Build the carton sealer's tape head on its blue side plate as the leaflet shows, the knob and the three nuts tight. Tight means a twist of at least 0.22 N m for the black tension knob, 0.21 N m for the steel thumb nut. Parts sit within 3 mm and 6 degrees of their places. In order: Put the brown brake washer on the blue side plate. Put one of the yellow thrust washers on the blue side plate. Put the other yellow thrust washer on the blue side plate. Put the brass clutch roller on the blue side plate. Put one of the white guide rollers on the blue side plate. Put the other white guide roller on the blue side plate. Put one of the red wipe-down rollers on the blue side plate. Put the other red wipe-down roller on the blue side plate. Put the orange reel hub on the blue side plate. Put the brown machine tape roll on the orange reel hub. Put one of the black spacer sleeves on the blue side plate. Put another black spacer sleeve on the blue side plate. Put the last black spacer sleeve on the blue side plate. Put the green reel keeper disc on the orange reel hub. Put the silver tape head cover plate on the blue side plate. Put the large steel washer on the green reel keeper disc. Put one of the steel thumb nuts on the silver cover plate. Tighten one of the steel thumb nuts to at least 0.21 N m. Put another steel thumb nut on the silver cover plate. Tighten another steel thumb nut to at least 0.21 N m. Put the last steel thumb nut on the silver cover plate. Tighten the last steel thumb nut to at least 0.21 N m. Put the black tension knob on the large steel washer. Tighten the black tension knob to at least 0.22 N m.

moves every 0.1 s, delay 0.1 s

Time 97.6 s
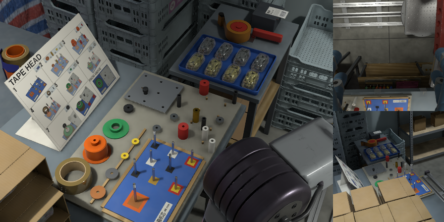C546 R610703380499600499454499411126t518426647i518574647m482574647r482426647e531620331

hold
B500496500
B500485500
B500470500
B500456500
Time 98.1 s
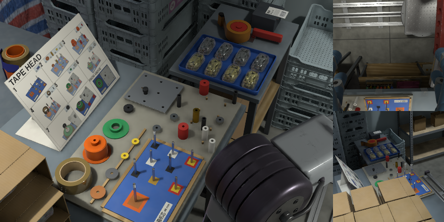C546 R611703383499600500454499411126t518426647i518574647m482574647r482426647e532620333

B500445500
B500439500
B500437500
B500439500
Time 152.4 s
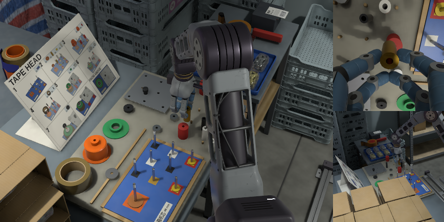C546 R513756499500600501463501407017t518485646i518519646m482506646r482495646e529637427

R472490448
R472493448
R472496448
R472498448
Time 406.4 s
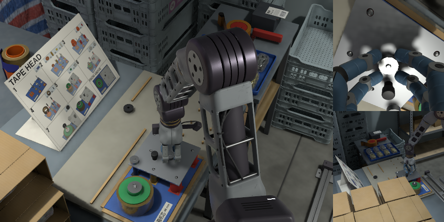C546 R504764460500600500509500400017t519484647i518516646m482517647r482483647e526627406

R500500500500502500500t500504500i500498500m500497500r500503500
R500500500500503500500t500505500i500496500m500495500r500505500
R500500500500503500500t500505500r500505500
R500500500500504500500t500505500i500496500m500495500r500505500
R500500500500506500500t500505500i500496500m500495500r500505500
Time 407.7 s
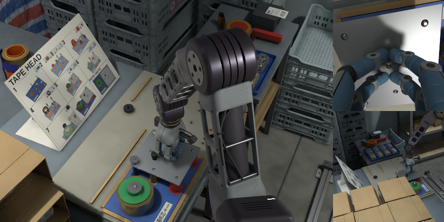C546 R504764460501600500435501424000t519494647i518508647m482508647r482493647e526627406

R500500500500553501500
R500500500500553500500
R500500500500553500500
R500500500500553501500
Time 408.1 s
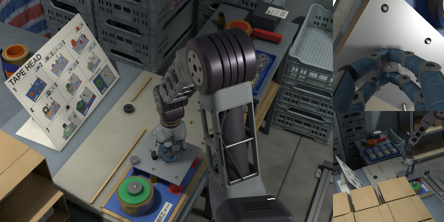C546 R504764460500600501401500489000t519495647i518507647m482505646r482497646e526627406

R500500500500553501500
R500500500500554501500
R500500500500554501500
R500500500500553501500
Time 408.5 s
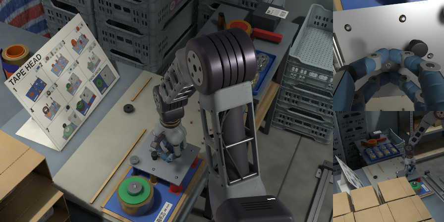C546 R504764460500600501415500552000t519495647i518507646m482505646r482497645e526627406

R500500500500551501500
R500500500500544501500
R500500500500535500500
R500501500499524500500
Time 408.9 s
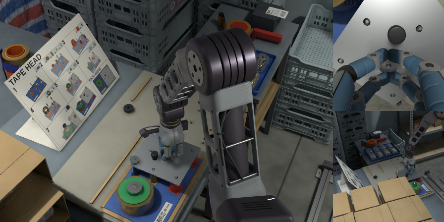C546 R504764460500600501478499598000t519494647i518505646m482505646r482498645e526627406

R500500500500489500500
hold
hold
hold
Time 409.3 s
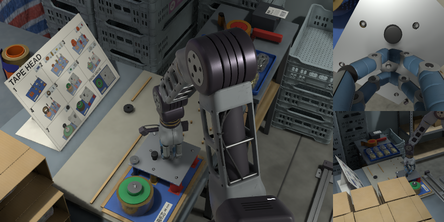C546 R504764460501600501479499598000t520497646i518506646m482503645r482496646e526627406

hold
R500501500500506500500
R500501500500512500500
R500501500500515500500
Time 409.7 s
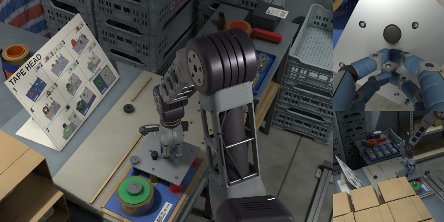C546 R504764460500600501484499599000t520497645i518506646m482504646r482497646e526627406

R500501500500515500500i500486493
R500501500500510500500
hold
hold
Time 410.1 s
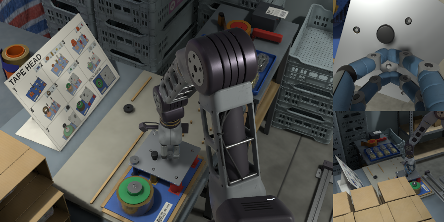C546 R504764460500600501500499600000t520495646i518505646m482506646r482499645e526627406

R500501500500496500500i500487493m500485493r500510494
R500501500500490500500t499506497i500493496m500491496r500505497
R500501501500487500500t499496500i500503499m500502499r500494500
R500501500500487500500t499489500i500510500m500511500r500487501
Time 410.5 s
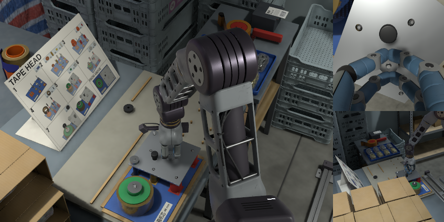C546 R504764460500600501490499600000t519495646i518506646m482505646r482497646e526627406

R500501500500489500500t499489501i500511500m500513501r500486501
R500501500500492500500t499490501i500511501m500514502r500486502
Rt500496501m500506501r500493501
Rt500499500i500501500m500501500r500498500
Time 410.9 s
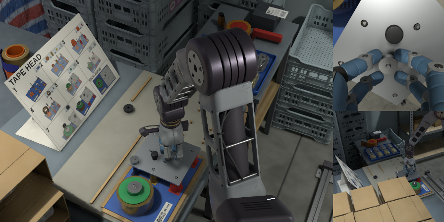C546 R504764460500600501476499597018t518483647i518517646m482517646r482483647e526627406

Ri500499500r500501500
hold
Rm500499500
hold
hold
R500501500
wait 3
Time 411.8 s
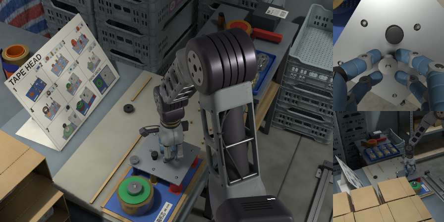C546 R504765460500600501476499597018t518483647i518517646m482517646r482483647e526627406

R500500500499500500500t500498500i500502500m500502500r500498500
R500499500
R500495500m500502500
R501490501500499500500
R506485507500495500500
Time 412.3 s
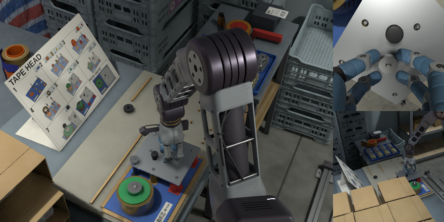C546 R504763460500600500476500597021t518481647i518519646m482518646r482481647e526627406

R514483516500490500500
R526486531500479500500
R535492543500469500500
R541498550500464499500
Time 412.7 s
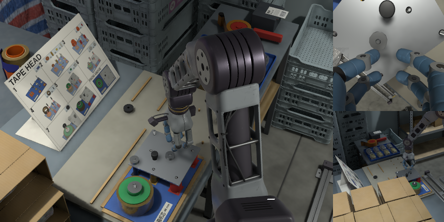C546 R511757469499600500456500590022t518481647i518519646m482519646r482481647e530626405

R542501551500462499500
R543505551501461499500
R543509551501461499500
R542514550501461499500
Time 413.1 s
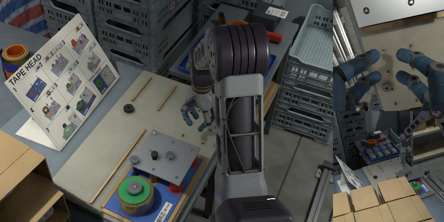C546 R529758490499600500416499554022t518481647i518519646m482519646r482481647e536631418

R539518548501462499500
R534522541501466499500
R527526533501471499500
R518526522501477499500
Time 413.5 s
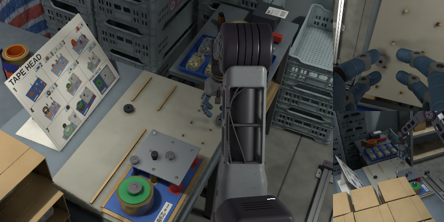C546 R544766509499600500400499506022t518481647i518519646m482519646r482481647e542641434

R511523513501483500500
R505516506501491500500
R501511503
hold
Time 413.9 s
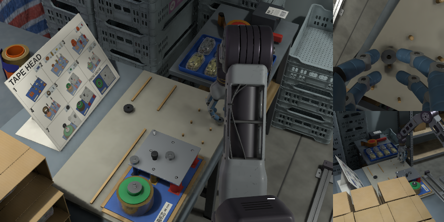C546 R548774514499600500401499486022t518481647i518519646m482519646r482481647e545649442

R500502500
hold
R500500500
hold
R499502500499502499500
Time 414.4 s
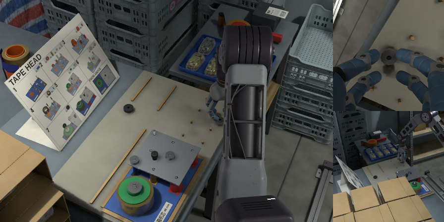C546 R548775514499600500401500486022t518481647i518519646m482519646r482481647e545649443

R499505499499505499500
R499506499500506500500
R500505499500506500500
R500505499
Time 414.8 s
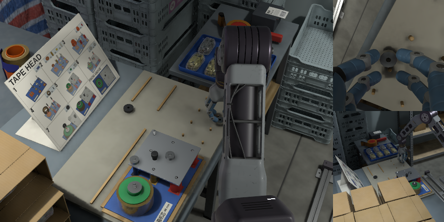C546 R548777513500600500400500491022t518481647i518519646m482519646r482481647e545650444

R500506500
R500506500
R500506500
R500505500
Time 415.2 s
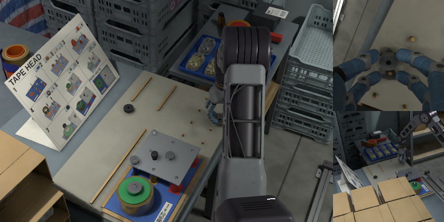C546 R548779513500600499400500495022t518481647i518519646m482519646r482481647e545651445

R500506500
R500505500
R500505500
R500505500
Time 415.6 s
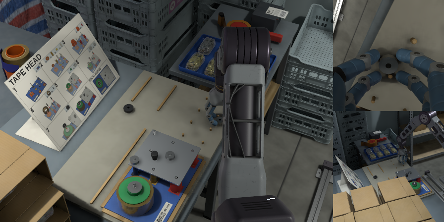C546 R548782513500600499400500495022t518481647i518519646m482519646r482481647e545652446

R500506500
hold
hold
hold
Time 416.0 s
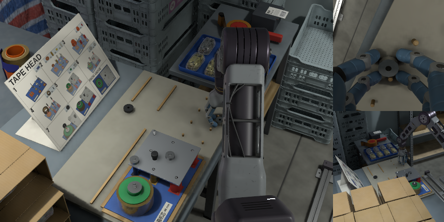C546 R548783513500600499400500495022t518481647i518519646m482519646r482481647e545653447

Rt500502500i500499500m500499500r500502500
Rt500505500i500496500m500495500r500505500
Rt500505500r500505500
Rt500505500i500496500m500495500r500505500
Rt500505500i500495500m500495500r500506500
Rt500505500m500495500r500505500
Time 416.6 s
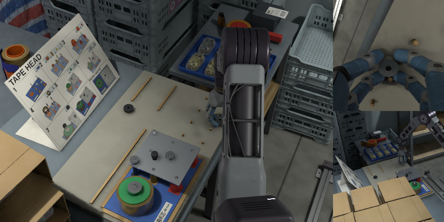C546 R548783513500600499400500495012t518487647i518515646m482514647r482486647e545653447

Rt500505500i500495500m500495500r500506500
Rt500505500i500495500m500499500r500506500
Rt500505500i500495500r500506500
Ri500495499r500505499
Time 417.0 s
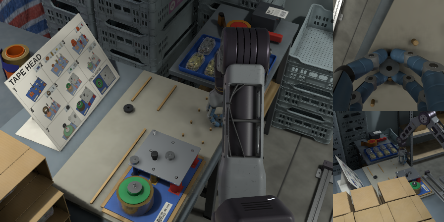C546 R548783513500600499400500494002t519492647i518510647m482512647r482492648e545653447

Rt500503499i500494499
Rt500504497i500493497m500492497r500508496
Rt500508496i500488495m500487495r500513494
Rt500511494i500484492m500483492r500517491
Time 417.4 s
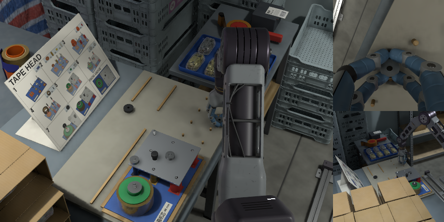C546 R548783513500600499400500495000t519494646i518509647m482511647r482493647e545653447

hold
Rt499509496
Ri500489494
hold
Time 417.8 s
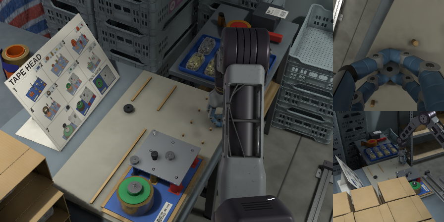C546 R548784513500600499400500494000t519499644i518505645m482510646r482494647e545653447

Rt499506497
R500499500
R500493500
R499486500500499500500
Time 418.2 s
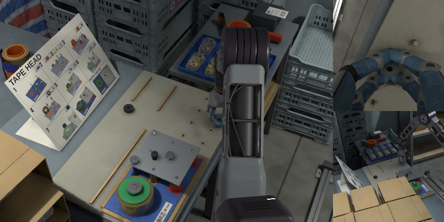C546 R548783513500600499400500494000t519499645i518505645m482510646r482494647e545653447

R496474499501493500500
R491467496500485500500t499504498i500491496m500488495r500513494
R479461489500474500500t499503499i500493497m500490496r500511495
R466462483499465500500
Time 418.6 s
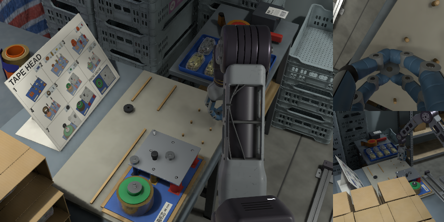C546 R546774513500600500401500484000t519499645i518505645m482509646r482495646e544648442

R455467477500460500500
R450476475500459500500t499504498i500491497m500489496r500512495
R447482473499460500500t499505498i500490496m500487495r500514494
R446487473499460500500t499506497i500488495m500486494r500516493
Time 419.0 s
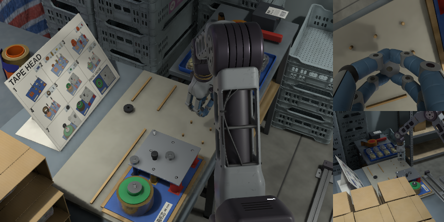C546 R527760503500600500428501430000t519498645i518505646m482509646r482494647e536639430

R445493472500459500500t499505497i500490495m500487494r500515493
R446496473500460500500t499504498i500491496m500489495r500513494
R451500475499464500500t499505497i500490495m500487494r500515493
R458502479499469501500t499506497i500488494m500486494r500516492
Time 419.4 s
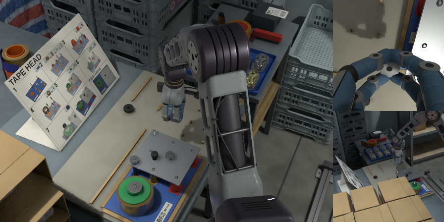C546 R504757492501600500477501403000t520499645i518505646m482509646r482495647e527634422

R468505484499476501500i500490495m500487494r500515493
R477506488500484501500t499504498i500491496m500489495r500513494
R486507493500492500500i500492496r500512494
R493505496500497500500t499505498i500490496m500488495r500514494
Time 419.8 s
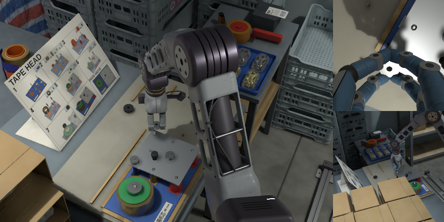C546 R492759485500600500508500400000t520499645i518505646m482509646r482495647e520634419

R497503499t499506497i500489494m500486494r500515492
Rt499507497i500488494m500485493r500517492
Rt499505497i500490495m500487494r500515493
Rt499504498i500492496m500489495r500512494
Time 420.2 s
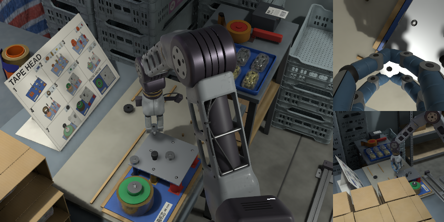C546 R491760485501600500509500400000t520499645i518505645m482509646r482495647e519635420

R500501500
R501502501
R501504501
R501505501
R500505500
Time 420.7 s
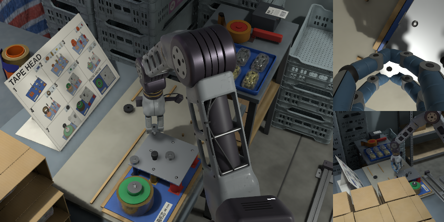C546 R491761485501600500509500400000t520499645i518505645m482509646r482494647e519635420

R500505500
R500505500
R500505500
R500505500
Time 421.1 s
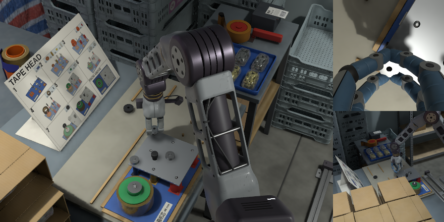C546 R491763485500600500509500400000t520499645i518505645m482509646r482494647e519636421

R500506500
R500505500
R500500500
Rt499505497i500490495m500487494r500514493
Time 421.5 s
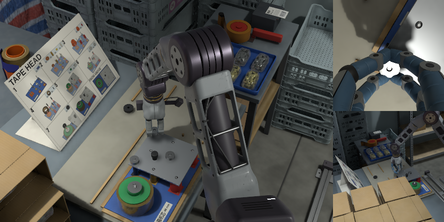C546 R491765485500600500509500400000t520499645i518505645m482508646r482495647e518637422

hold
Rm500488495
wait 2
R500500500500502500500t499505498i500491496r500513494
R500500500500511500500t499504499i500492497m500490496r500512495
R500500499500523500500
R499500499500537500500
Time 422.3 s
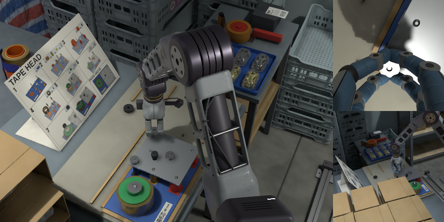C546 R491765485500600500499500400000t520498645i518505646m482509646r482495647e518636422

R499500499500548500500i500492496
R499501500500553500500t499505497i500491496m500488495r500513494
R499501500500555501500t499506497i500490495m500487495r500515493
R499500500500555501500t499507496i500488494m500485494r500516492
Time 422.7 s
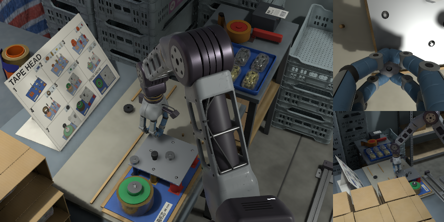C546 R491765485500600500437500422000t520498645i518505646m482508646r482494647e518636422

R499500500500555501500t498508496m500485493r500517492
R499501500499554500500i500488494
R499500500499555500500
R499500500500555500500
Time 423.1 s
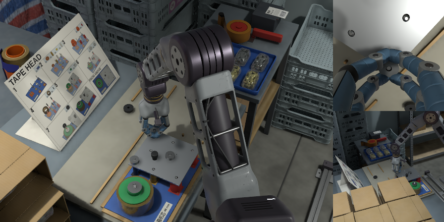C546 R491765485500600500401500489000t520498645i518504646m482507646r482495647e518636422

R499500500500555501500
R499500500500554501500
R500501500500554500500
R500500500500554500500
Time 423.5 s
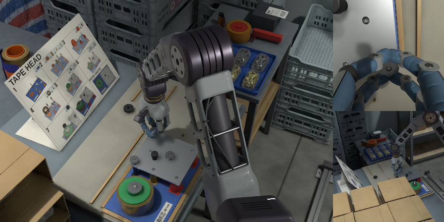C546 R491765485500600500416500554000t520498646i518504646m482507646r482495647e518636422

R499500500500555501500t499508496
R500501500500555501500
R500500500500555500500
R500500500499554500500
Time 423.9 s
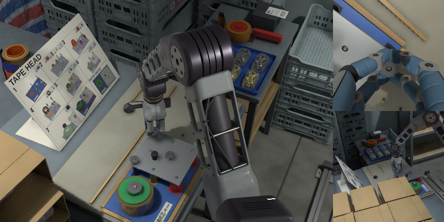C546 R491765485500600500488500599000t520498645i518505646m482507646r482495647e518636422

R500501500500554501500
R500500500500554501500t498506497i500489495m500488495r500514493
R500500500500555500500t498507496i500488494m500487494r500515492
R500501500500555500500t498508496m500486493r500516492
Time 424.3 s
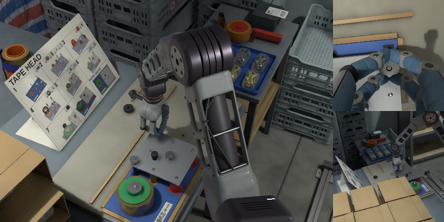C546 R491765485500600500560500580000t520498645i518505646m482508646r482495647e518636422

R500501500500555500500t499507497i500489494m500487494r500515493
R501500500500554501500t499508496i500487493m500486493r500516492
R501500500500554501500
R500501500500554500500i500487494
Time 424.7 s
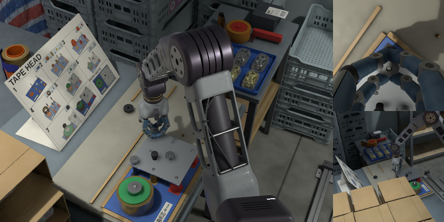C546 R491765485500600500599500514000t520498645i518505645m482507646r482495647e518636422

R500500500499555500500
R500500499500555500500
R500500499500551500500
R500500499500533500500
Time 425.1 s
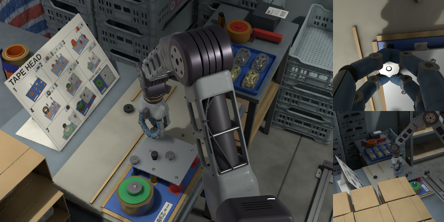C546 R491765485500600500581500441000t520498645i518504646m482507646r482495647e518636422

hold
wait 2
R500500500500500500500
hold
hold
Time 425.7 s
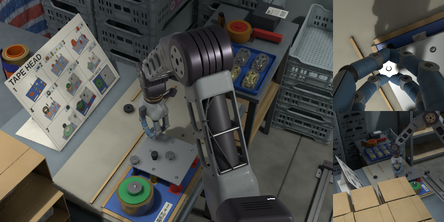C546 R491765485500600500567500426000t520498645i518504646m482507646r482495647e518636422

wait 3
Rt498507496i500488494
Ri500489494
Rt499505496i500490494m500487494r500515492
R500500500500499500500t499499498i500497497m500493496r500507495
R500500499500497500500t499489500i500508500m500504499r500495498
R500500499500493500500t499482502i500516502m500510501r500488500
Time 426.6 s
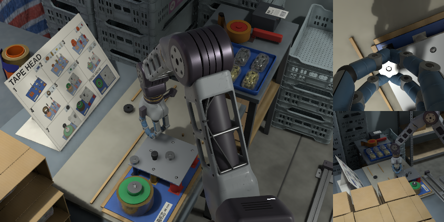C546 R491765485500600500568500427000t520497644i518505645m482507646r482494646e518636422

R500500500500486500500t499482502i500517503m500511501r500488501
R500500500500468500500t499490501i500514502m500510501r500489501
R500500500500451499500t500498501i500505501m500504501r500495501
R500499500500442499500t500502500i500499500m500500501r500499500
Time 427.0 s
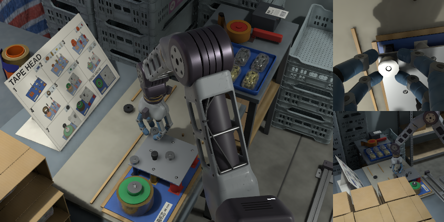C546 R491765485500600500588500452027t519479646i518521647m482518646r482482646e518636422

R500499500500440500500t500503500i500497500r500501500
R500499500500440500500i500497500m500498500r500502500
R500500500500440500500
R500500500500440500500t500501500i500498499
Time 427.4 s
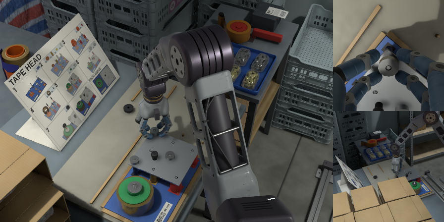C546 R491765485500600500594500535022t519481646i518519647m482517647r482482647e518636422

R500500500500441500500
R500500500500441500500
R500500500500440500500i500499500
R500500501500440500500t500501501
